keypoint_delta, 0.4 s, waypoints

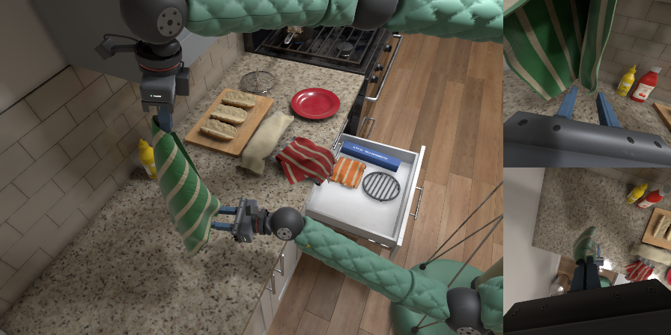R -190 393 445, -20 98 -1, -5 0 100, 2. L -172 770 473, -97 10 20, 20 0 98, 36. Base. Camera 1366, -6 76 64, 100 8 0

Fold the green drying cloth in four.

R500500500500500505500500496 L500483496503505505500504506 B500500500
